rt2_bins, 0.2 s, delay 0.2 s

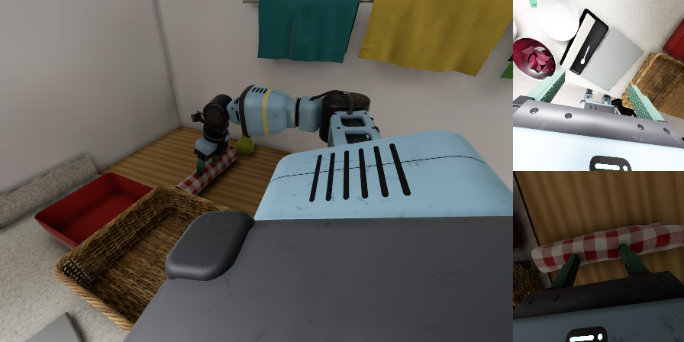R 450 -618 967, 33 -5 -94, -15 -99 0, 70. L 483 123 1354, 0 0 -100, 0 -100 0, 110. Base. Head -72 36. Camera 109 -83 1390, 25 -77 -59, -95 -31 0

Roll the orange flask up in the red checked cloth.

0 136 127 129 128 128 128 92 128 128 128 128 128 128 0 128 128 128 128 128
